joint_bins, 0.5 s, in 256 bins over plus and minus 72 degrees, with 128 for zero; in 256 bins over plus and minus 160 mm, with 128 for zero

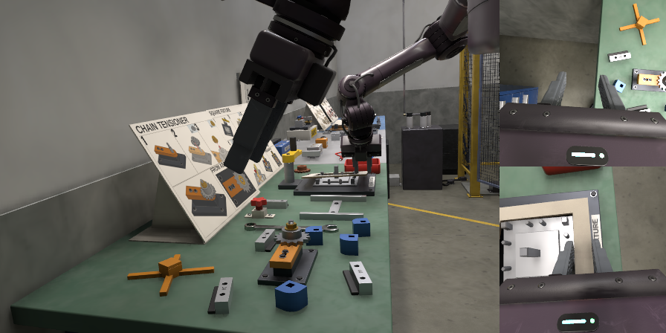R joints 13 68 -41 96 -78 -58 20, 339 -515 57, 0 -58 -81, -100 0 1, 26. L joints -4 126 -23 137 -24 -13 -48, 412 350 253, 50 0 -87, 0 -100 0, 48. Torso joints 878. Base. Camera 275 752 319, 31 -93 -18, -95 -30 -8

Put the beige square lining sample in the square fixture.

128 124 125 123 135 123 124 32 128 128 128 128 128 128 128 111 128 128 128 128
